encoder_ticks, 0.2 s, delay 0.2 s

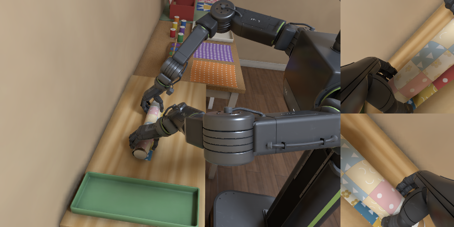R joints 99 27 -124 89 -110 47 -109, 578 -109 32, -19 -2 -98, 98 7 -19, 45, tips 13 6 104, 17 64 105, 3 63 105, -11 61 103, -23 59 92. L joints 95 26 -125 101 34 -56 102, 573 82 27, 13 2 -99, -99 6 -13, 55, tips 13 -6 105, 18 -73 106, 4 -73 105, -11 -73 102, -23 -75 92. Torso joints 699. Base. Camera 444 664 661, 6 -77 -63, -99 -14 7
3172,2351,632,3065,802,2588,807,45,13,6,104,17,64,105,3,63,105,-11,61,103,-23,59,92,3132,2343,628,3199,2438,1411,3208,55,13,-6,105,18,-73,106,4,-73,105,-11,-73,102,-23,-75,92,699,0,0,2048

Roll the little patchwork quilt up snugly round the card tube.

3089,2427,651,3257,213,2709,1198,30,13,22,103,17,57,104,3,59,105,-11,58,102,-23,59,92,3124,2256,690,2871,3118,1406,2638,30,13,-18,105,18,-63,106,4,-61,105,-11,-61,102,-23,-64,92,699,0,0,2048
